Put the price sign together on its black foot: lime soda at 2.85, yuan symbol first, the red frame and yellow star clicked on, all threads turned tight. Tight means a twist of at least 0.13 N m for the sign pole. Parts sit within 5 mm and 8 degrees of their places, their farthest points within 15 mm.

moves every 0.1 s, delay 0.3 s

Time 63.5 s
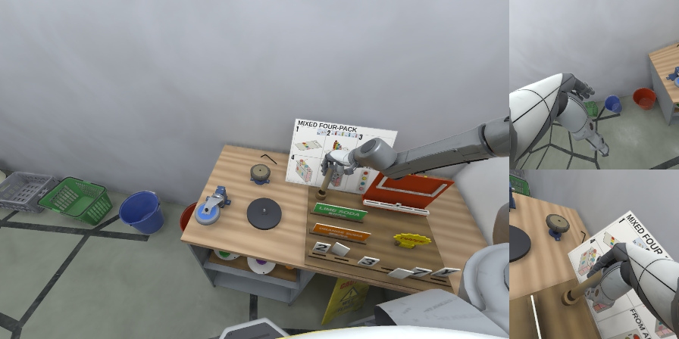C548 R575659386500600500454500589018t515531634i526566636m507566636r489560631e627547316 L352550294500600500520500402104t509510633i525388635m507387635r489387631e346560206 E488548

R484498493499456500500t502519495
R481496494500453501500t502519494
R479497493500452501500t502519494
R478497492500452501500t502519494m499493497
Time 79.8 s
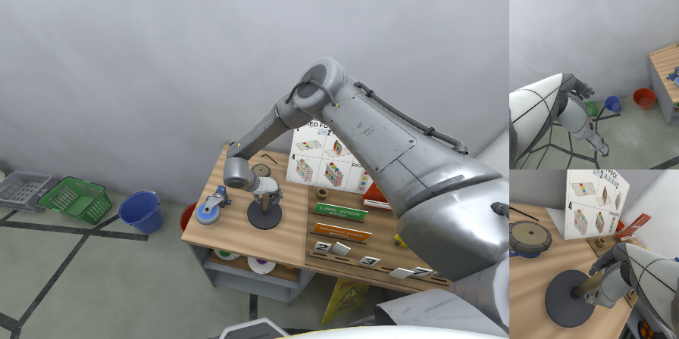C548 R511670365500600499592500540033t514526634i525576636m507576636r489576631e537552347 L352550294500600500520500402104t509510633i525388635m507387635r489387631e347560206 E488548

R501500498500485500500
R501500498500495500500
hold
hold
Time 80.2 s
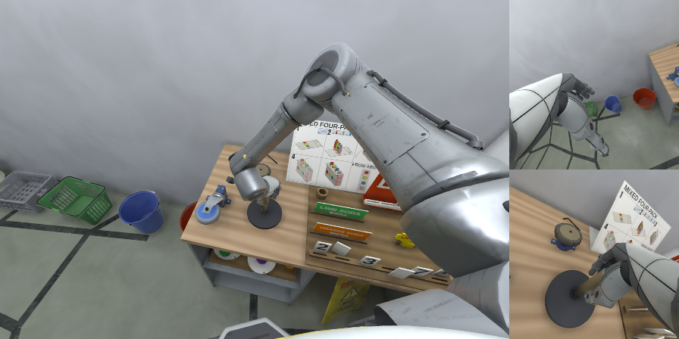C548 R511669365500600499558500582033t514526634i525576636m507576636r489576631e541546348 L352549294500600500520500402104t509510633i525388635m507387635r489387631e347559206 E488548

R502499499t500502500i500498500m500497500r500498500
R503499499t501505500i500494500m500494500r500495500
hold
Rt501505500i500494500m500494500r500495500
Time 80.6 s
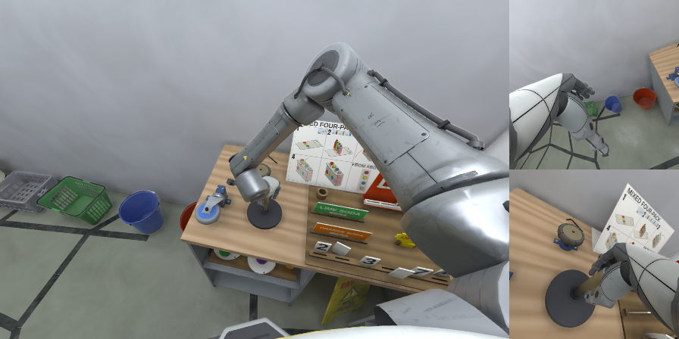C548 R511669365501600499556500583033t514526634i525575636m507576636r489576631e541546348 L352549294500600500520500402104t509510633i525388635m507387635r489387631e347559206 E488548

Rt501504500i500494500m500494500r500495500
R501499499501502500500t500499500i500494500m500494500r500495500
R501500499501511500500t500502499i500498499m500499499r500494500
R501500499500523501500t501507498i499497498m499498498r500495500
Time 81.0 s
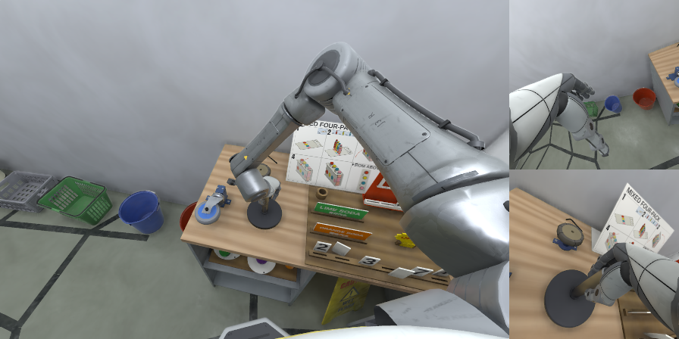C548 R511669365500600499557500582022t515530634i525569636m507569636r489570631e541546348 L352549294500600500520500402104t509510633i525388635m507387635r489387631e347559206 E488548

R501500499500538501500t501513497i499496498m499498498
R501499499500548500500t501512497i499495498m500496498
R501499499499553500500t501512497i499494498r500499500
R501500499499554501500t501511497m500495498
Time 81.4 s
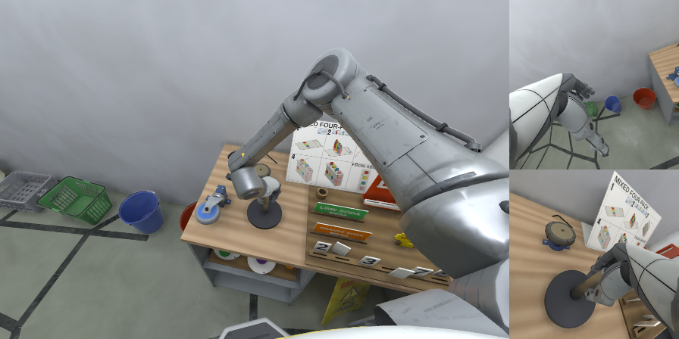C548 R511669365500600500575500566021t515531634i525567635m507568636r489564631e541548348 L352549294500600500520500402104t509510633i525388635m507387635r489387631e347559206 E488548

R502499499500553501500t501510497
R502499498500553500500t500510497
R501500498500554500500t500510497
R501499498500553501500t500511498
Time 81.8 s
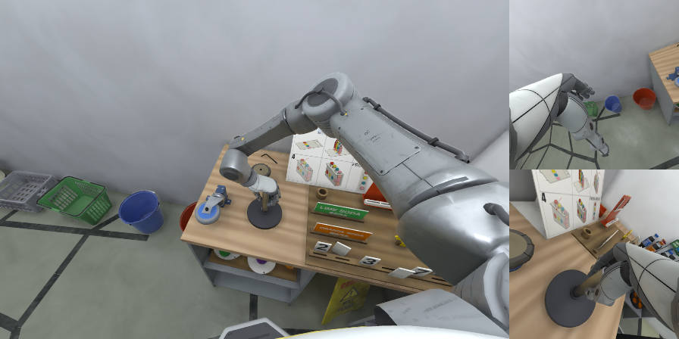C548 R511669365500600500600500492019t516532634i525568635m507569635r489562631e543559347 L352549294500600500520500402104t509510633i525388635m507387635r489387631e347559206 E488548

R501499498500553501500t500510498
R501499499500553501500t500511498
R501500499501553501500t500511497
R501500498501554501500t500510497e539509497
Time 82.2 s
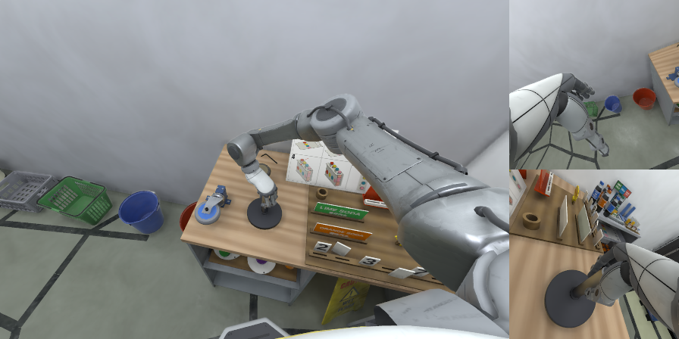C548 R511669364500600500563500422020t515532634i525567635m506568635r489562631e549570346 L352549294500600500520500402104t509510633i525388635m507387635r489387631e347559206 E488548

R501499498500554501500t500510497
R501499499500554501500t500511497m500496499 L501499499
R501499499500554501500t500511497i499494499
R501499499500554501500t500511497
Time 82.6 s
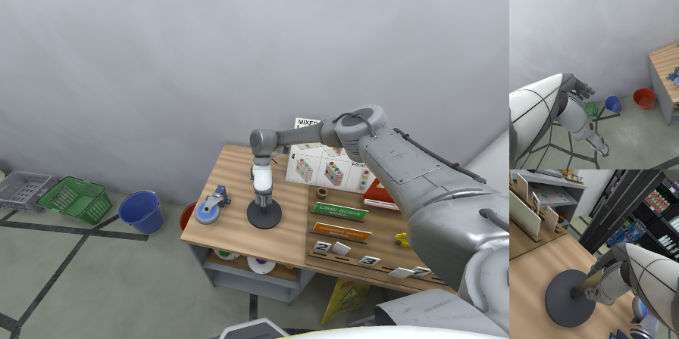C548 R511669365500600501487501401020t515532634i525567635m506568635r489562631e564575345 L352549294500600500520500402104t509510633i525388635m507387635r489387631e346559206 E488548

R501500499501554501500t500511497
R501500499501554501500t500511497
R501500499501554502500t500511497
R500500499501553501500t500511497
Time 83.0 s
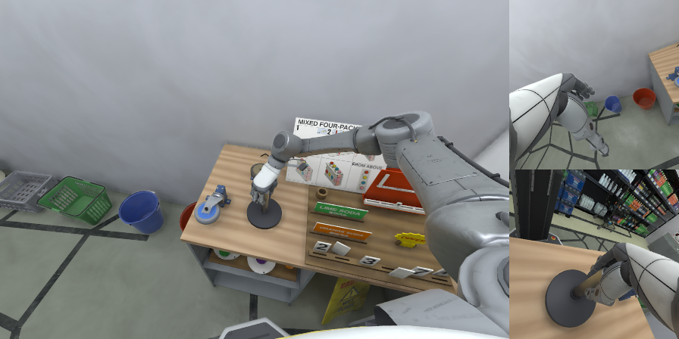C548 R511669365501600500419501441019t515532634i525567635m506568636r489562631e585576340 L352549294500600500520500402104t509510633i525388635m507387635r489387631e346559206 E488548

R499500499500549501500t500511497
R498500498500545502500t500511497e462445524
R498500499500545502500t500512497e451455523
R500500501501550500500t500513497i500497499e463480514
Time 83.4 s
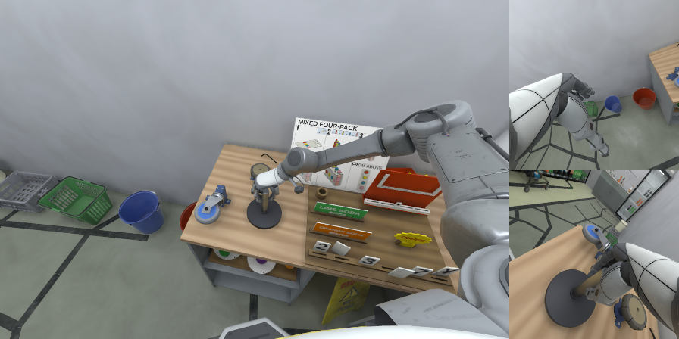C548 R510669365501600500402501518019t515531634i525567635m506568635r489562631e598568337 L352548294500600500520500402104t509510633i525388635m507387635r489387631e346559207 E488548

R501501501501554498500t500513497i500498499m500498499e483508505
R503503499501554498500t500514496e495534499
R503503498500554498500t500514496e495543497
R503503499500554498500t500513497i499497499
